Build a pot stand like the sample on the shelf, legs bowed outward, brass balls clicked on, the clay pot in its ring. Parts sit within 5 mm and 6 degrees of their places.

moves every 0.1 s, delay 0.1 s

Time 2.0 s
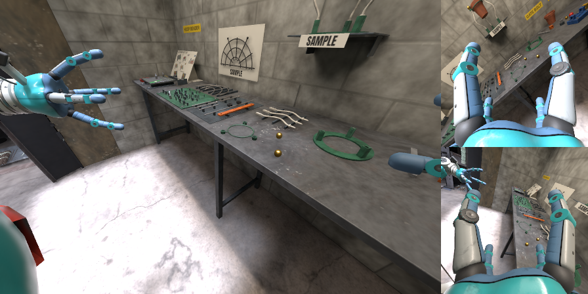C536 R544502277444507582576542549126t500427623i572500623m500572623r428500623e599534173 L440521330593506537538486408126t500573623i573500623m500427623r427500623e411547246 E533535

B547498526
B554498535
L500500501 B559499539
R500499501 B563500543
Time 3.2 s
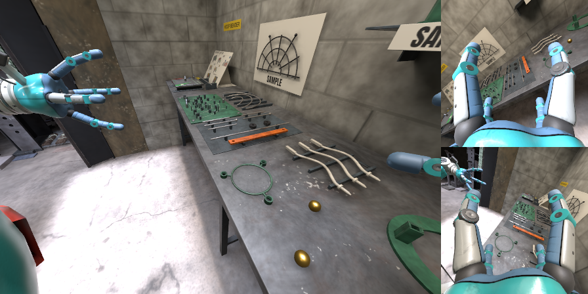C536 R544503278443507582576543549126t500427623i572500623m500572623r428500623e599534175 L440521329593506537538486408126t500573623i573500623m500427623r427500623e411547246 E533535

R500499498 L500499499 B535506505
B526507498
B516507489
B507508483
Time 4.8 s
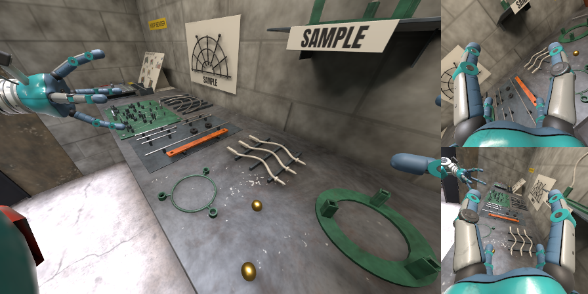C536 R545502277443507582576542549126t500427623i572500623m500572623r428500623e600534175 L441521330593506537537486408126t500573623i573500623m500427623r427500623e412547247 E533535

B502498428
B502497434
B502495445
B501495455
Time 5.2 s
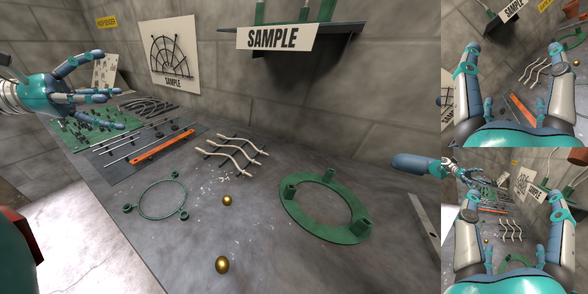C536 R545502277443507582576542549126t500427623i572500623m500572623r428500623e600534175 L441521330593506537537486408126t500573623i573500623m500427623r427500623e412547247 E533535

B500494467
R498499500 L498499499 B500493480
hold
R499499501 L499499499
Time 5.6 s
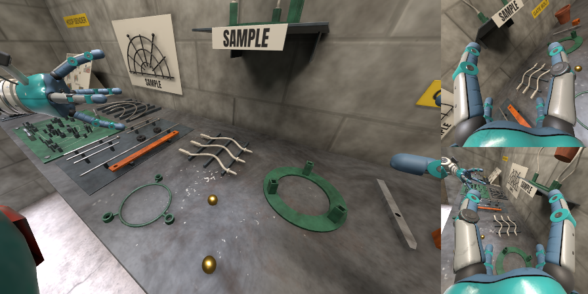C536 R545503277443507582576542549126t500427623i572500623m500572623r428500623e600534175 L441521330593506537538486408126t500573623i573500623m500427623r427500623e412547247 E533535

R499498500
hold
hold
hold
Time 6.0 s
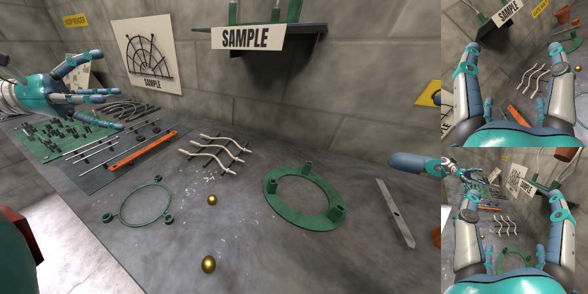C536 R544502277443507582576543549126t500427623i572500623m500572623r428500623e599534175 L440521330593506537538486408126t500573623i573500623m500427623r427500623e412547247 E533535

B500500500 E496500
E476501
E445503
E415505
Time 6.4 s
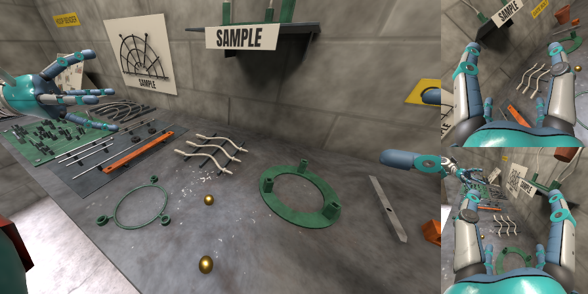C536 R542502280439507579574542553126t500427623i572500623m500572623r428500623e602534180 L435521326591506542542486410126t500573623i573500623m500427623r427500623e411547242 E530535

E400507
E407506
E434504
hold
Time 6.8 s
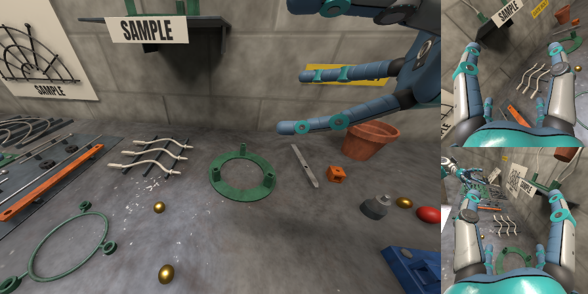C537 R518502292413507549547542577126t500427623i572500623m500572623r428500623e612533224 L402521294567506574574486434126t500573623i573500623m500427623r427500623e411546207 E508537

hold
hold
hold
hold
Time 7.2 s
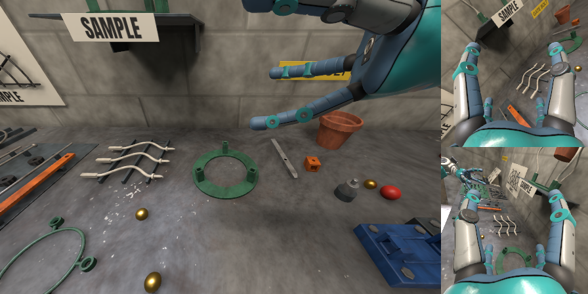C537 R513502294410507542541542581126t500427623i572500623m500572623r428500623e612533233 L396520286561506579579486440126t500573623i573500623m500427623r427500623e413546200 E503537

hold
R498505506498499497500t500502500i499500500m500499500r501500500 L499497503499501503500
R496512512497497493500t500506502i491500503m500491503r509500503 L499494508497503507500
R494520520495495489500t500523505i465500505m500465505r535500505 L503494514495505511500
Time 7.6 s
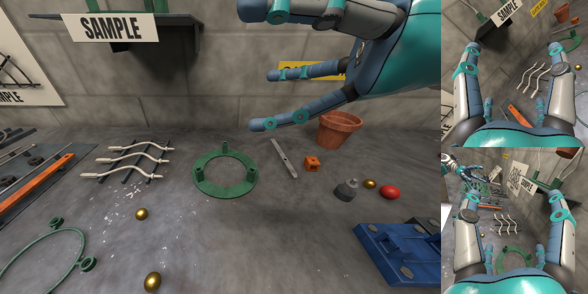C537 R512503295409509542541543581126t500428623i572500623m500572623r428500623e612533235 L396520286561508578579487440126t500573623i573500623m500427623r427500623e412546200 E503537

R493526527493494486500t500504499i496500499m500496499r504500499 L509497519494506513500
R492528529492494485500 L520505524494506513500
R492528528492494484500t500496497i508500496m500508496r492500496 L529511526494506512500
R493527526492493484500t500505499i502500498m500502498r498500498 L526511520496504510500
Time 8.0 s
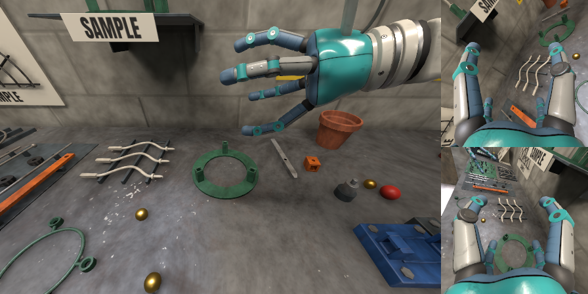C537 R509514305410529532543542580108t500437624i559500626m500559626r441500626e612525248 L401520294565525572575496434126t500573623i573500623m500427623r427500623e403545206 E503537

R495526523492493484500i494500499m500494499r506500499 L517507513497502506500
R497524519492494485500t500506499i497500499m500497499r503500499 L508503505499501503500
R499522516492494485500t500508500i493500500m500493500r507500500 L502500501500501501500
R501521513493494484500t500505501i494500501m500494501r506500501
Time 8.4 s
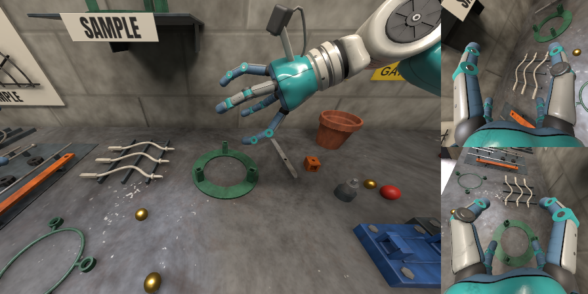C537 R507526315417553518544542579102t500442623i558500623m500558623r442500623e607517263 L409524301564536568572500431126t500573623i573500623m500427623r427500623e403545210 E503537

R503520510493493484500t500515500i474500499m500474499r526500499
R506519506492493485500t500501500i494500500m500494500r506500500
R508517503492494485500t500505499i496500499m500496499r504500499
R508516501492494484500t500503499i500500499m500500499r500500499
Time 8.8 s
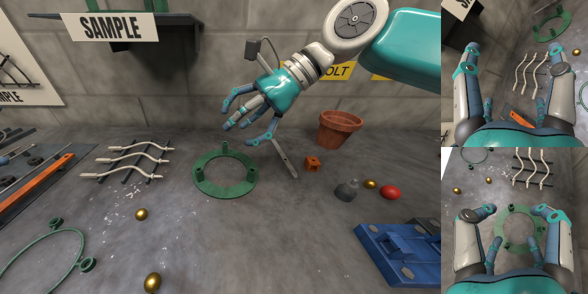C537 R509537319433574501546541579077t500452624i543500624m500543624r457500624e601510272 L409525301565535567572500431126t500573623i573500623m500427623r427500623e403545210 E503537

R509516501492493484500t500507500i495500500m500495500r505500500
R510517501493493485500t500508500i495500500m500495500r505500500
R510518501493493485500t500508500i495500500m500495500r505500500
R512522502492494484500t500505500i495500500m500495500r505500500
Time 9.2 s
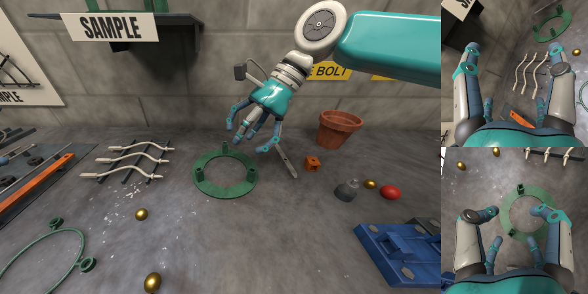C537 R513544320450585488547539579069t500458623i541500623m500541623r459500623e595505279 L409525301565535567572500431126t500573623i573500623m500427623r427500623e403545210 E503537

R514527503492494484500t500505500i491500500m500491500r509500500
R516532505492493485500t500505500i495500500m500495500r505500500
R516531506493493486500t500505500i495500500m500495500r505500500
R510519504496496491500t500505500i495500500m500495500r505500500
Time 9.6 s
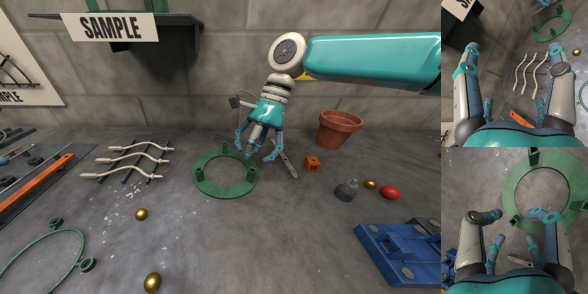C537 R520559321475592471548538579054t500466623i534500623m500534623r466500623e584502283 L409525301565535567572500431126t500573623i573500623m500427623r427500623e402545210 E503537

R504506501t500510497i485500496m500485496r515500496
Rt500522490i468500485m500468485r532500485
Rt500506499i492500498m500492498r508500498
Rt500493503i510500504m500509504r491500504
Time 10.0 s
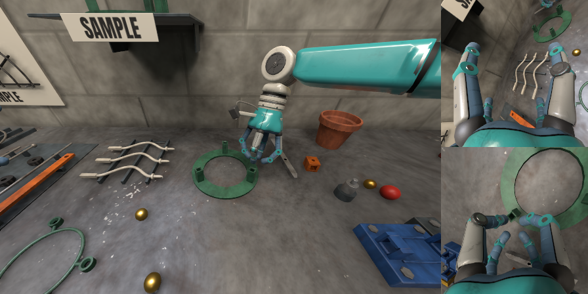C537 R522562322481593468548537579018t500482618i514500617m500514617r486500617e580502284 L409524301565535567572500431126t500573623i573500623m500427623r427500623e402545210 E503537

hold
R499497499i512500504m500512504r488500504 L500498499
hold
hold
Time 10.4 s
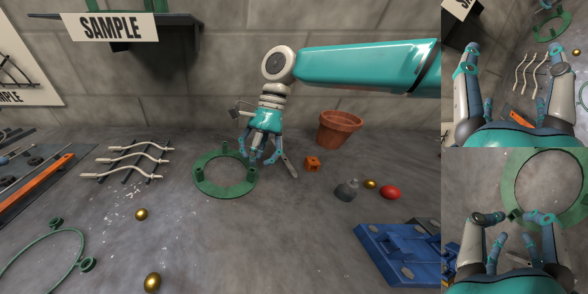C537 R522562322481593468548537579043t500471623i528500623m500527623r473500623e580502284 L409524300565535567572500431126t500573623i573500623m500427623r427500623e402545210 E503537

hold
R499503497 L500498499
R499508495500499500500
R498512493
R497513493
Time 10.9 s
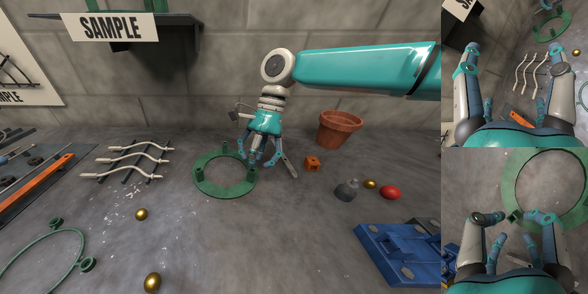C537 R522563321481593468548537579045t500471623i529500623m500529623r471500623e580503284 L409524300565535567572500431126t500573623i573500623m500427623r427500623e402545210 E503537

R497513494
R497512495
R498508496
R499505498
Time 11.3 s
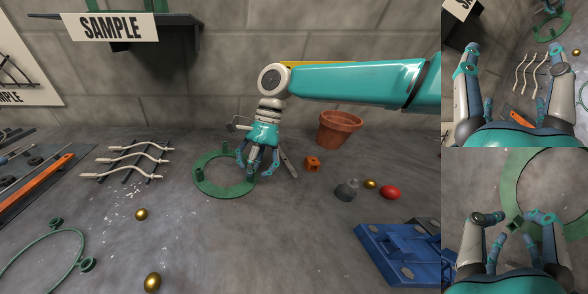C537 R521570318481593468547537580045t500471623i529500623m500529623r471500623e578506282 L409524300565535567572500431126t500573623i573500623m500427623r427500623e402545210 E503537

hold
R500500499
Rt500504500i496500500m500496500r504500500
Rt500505500i495500500m500495500r505500500
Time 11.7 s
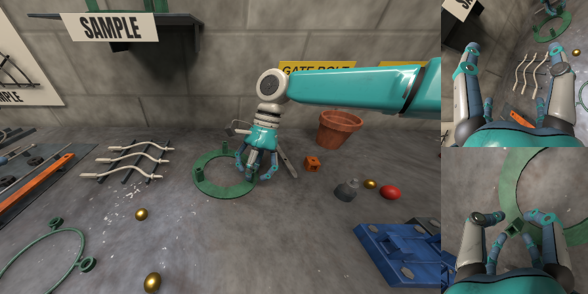C537 R520572318481593468547537580045t500471623i529500623m500529623r471500623e578507282 L409524300565535567572500431126t500573623i573500623m500427623r427500623e402545210 E503537

Rt500505500i495500500m500495500r505500500
Rt500505500i495500500m500495500r505500500
Rt500505500i495500500m500495500r505500500
Rt500505500i495500500m500495500r505500500
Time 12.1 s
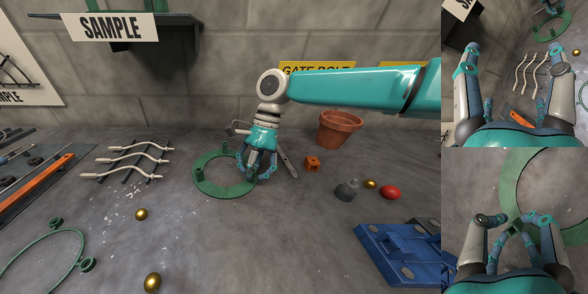C537 R520572318481593468547537580033t500477623i523500623m500523623r477500623e578507282 L409524300565535567572500431126t500573623i573500623m500427623r427500623e402545210 E503537

Rt500505500i495500500m500495500r505500500
Rt500505500i495500500m500495500r505500500
Rt500505500i495500500m500494500r506500500
Rt500505500i494500500m500494500r506500500
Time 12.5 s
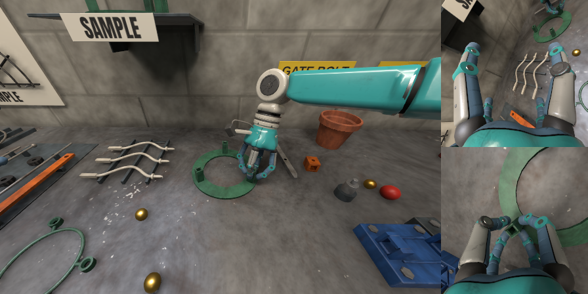C537 R520572318481593468547537580021t500483623i518500623m500518623r482500623e578507282 L409524300565535567572500431126t500573623i573500623m500427623r427500623e402545210 E503537

Ri494500500m500494500r506500500
Rt500500499i494500499m500499499r506500499
Rt500510495i487500493m500485492r514500493
Rt500526482i466500472m500465471r534500472
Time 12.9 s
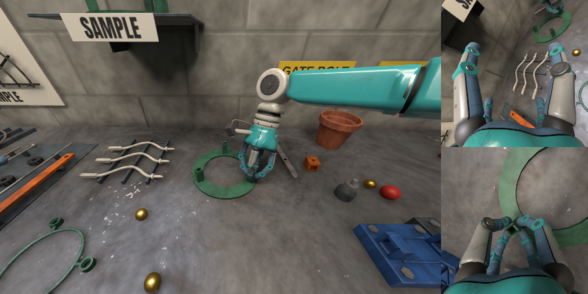C537 R520571318481593468547537580018t500484624i514500624m500516624r486500624e578507282 L409524300565535567572500431126t500573623i573500623m500427623r427500623e402545210 E503537

Rt500536468i456500449m500455449r544500448
Rt500537463i456500442m500455443r544500441
Ri456500444r544500443
Rm500455444
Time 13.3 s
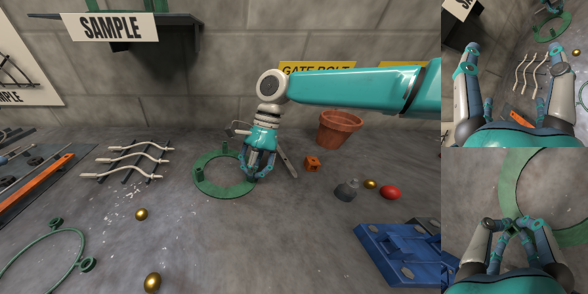C537 R520572318482593469548536580014t500487622i512500622m500514622r488500622e578507282 L409524300565535567572500431126t500573623i573500623m500427623r427500623e402545210 E503537

Rt500536464r544500444
hold
hold
hold
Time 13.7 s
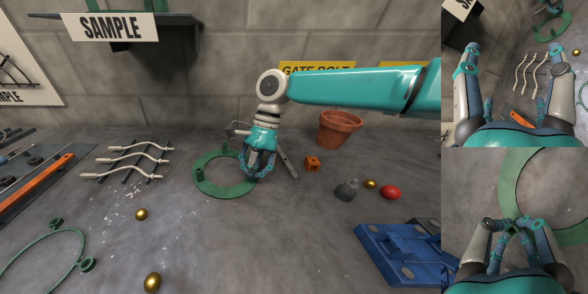C537 R520572318482593469548536580014t500487622i512500622m500514622r488500622e578507282 L409524300565535567572500431126t500573623i573500623m500427623r427500623e402545210 E503537

hold
R500496499
hold
hold
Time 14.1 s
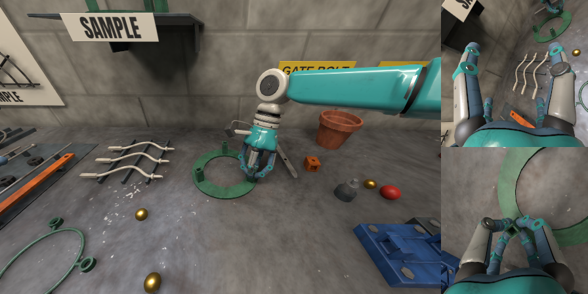C537 R520572318482593469548536580014t500487622i513500622m500514622r488500622e578507282 L409524300565535567572500431126t500573623i573500623m500427623r427500623e402545210 E503537

hold
R504497498499499501500
R510498496499498501500
R517498493498497501500 L500499499
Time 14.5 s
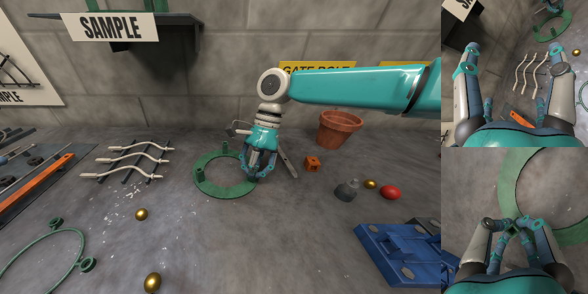C537 R521571317482593469547536581013t500487622i513500622m500514622r488500622e579507282 L409524300565535567572500431126t500573623i573500623m500427623r427500623e402545210 E503537

R521498490498496501500
R523498489499496501500
R522498489499496501500e522498495
R518498490498497500500
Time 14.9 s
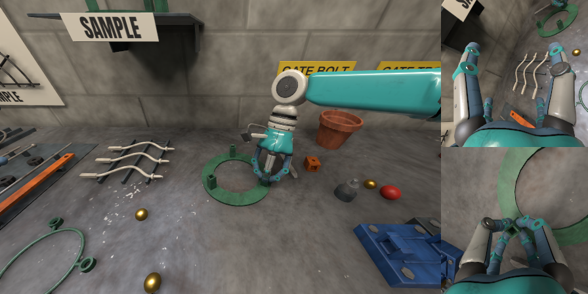C537 R530572314484593468541536584013t500487622i513500622m500514622r488500622e587508280 L409524300565535567572500431126t500573623i573500623m500427623r427500623e402545210 E503537

R513497493498498500500
R507497495
hold
hold
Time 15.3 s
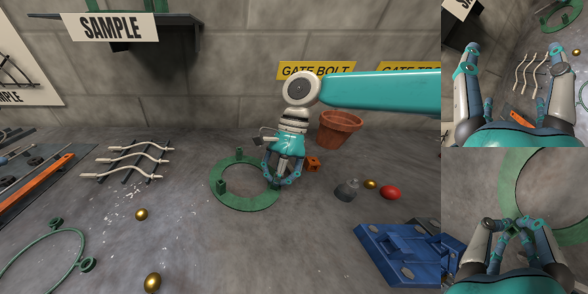C537 R535572312485593468539536585014t500487622i513500622m500514622r488500622e593507278 L409524300565535567572500431126t500573623i573500623m500427623r427500623e402545210 E503537

hold
L498498502497500502500t500498500i499500500m500501500r501500500
L496497505494501504500t500492503i487500504m500513504r513500504
L494497508491502507500t500497500i497500500m500503500r503500500e479492518
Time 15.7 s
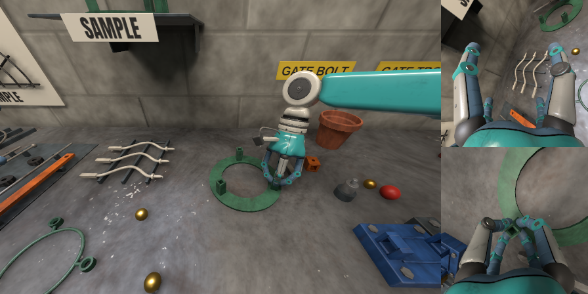C537 R535572312485593467539536585014t500487622i513500622m500514622r488500622e593507278 L408524301564539566572500430126t500572623i572500623m500428623r428500623e401544211 E503537

L492497510489503509500t500496499i493500499m500507499r507500499
L492496511488503510500i500500498m500500498r500500498
L491496511487503510500t500494499i495500499m500505499r505500499e465479521
L491497512487503510500t500491500e461473518
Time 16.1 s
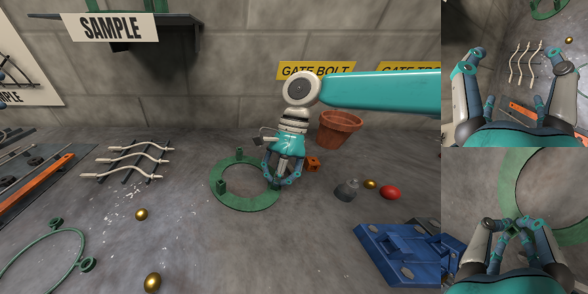C537 R535572311485593467539536585014t500487622i513500622m500514622r488500622e593507278 L405524305560557555569497428117t500566623i565500624m500435624r435500624e390539220 E503537

L492499513488503510500t500493500i492500500m500508500r508500500e464470518
L493502515488503510500t500491500i492500500m500508500r508500500e473473522
R500498500 L494505518488503510500t500490502i480500501m500520501r520500501e477474525
L494509521489502510500t500502500i498500500m500502500r502500500e479472525
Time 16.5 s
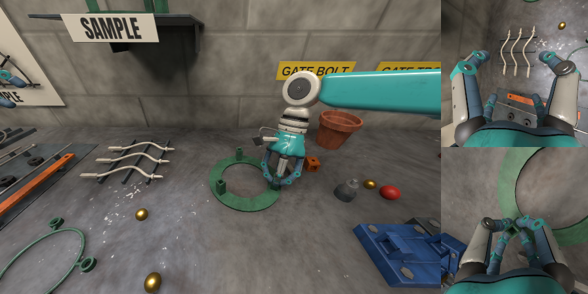C537 R535572312485593468539536585013t500487622i513500622m500514622r488500622e593507278 L401525312552575540566493425099t500556623i556500623m500444623r444500623e375528229 E503537

L495512522489502511500t500497499i494500499m500506499r506500499e484472525
L495515524490502511500t500495499i498500499m500502499r502500499e493477530
L496519526490502511500t500490499i492500499m500508499r508500499
L498523529490502511500t500490500i495500500m500505500r505500500
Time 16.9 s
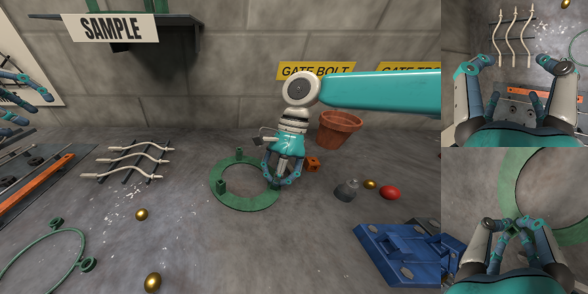C537 R535572312485593468539536585013t500487622i513500622m500514622r488500622e593507278 L399532322540588525565492425085t500550623i548500623m500452623r452500623e369516241 E503537

L498524531491502511500t500491500i492500500m500508500r508500500
L498525531491502511500t500490500i495500500m500505500r505500500
L499526531491501511500i492500500m500508500r508500500
L502526529492500511500t500494499i492500499m500508499r508500499
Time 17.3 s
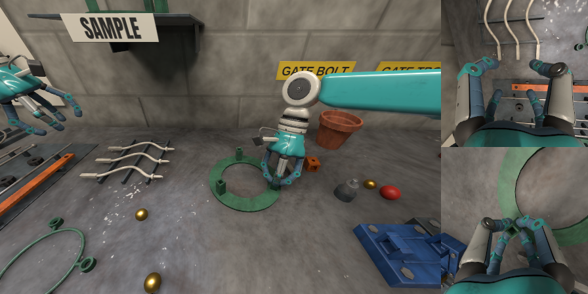C537 R535572312485593468539536585014t500487622i512500622m500514622r488500622e593507278 L397543335525596510564491424066t500539623i541500623m500459623r459500623e373511258 E503537

L507528527493500511500t500485496i476500493m500524493r524500493e529497534
L514531522495499511500t500498500i498500500m500502500r502500500e531502528
L520533518497497511500t500495501i495500501m500505501r505500501e531505522
L522532514499496510500i501500503m500499503r499500503e530506517
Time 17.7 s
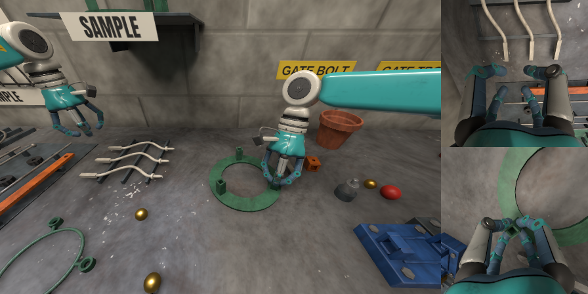C537 R535571312485593468539536585014t500487622i512500622m500514622r488500622e593507278 L401557346508600500566494426044t500530622i528500621m500472621r472500621e385508272 E503537

L521530511500497508500
L513518506t500496500i496500500m500504500r504500500
L504505501501499502500t500496500i496500500m500504500r504500500
Lt500496500
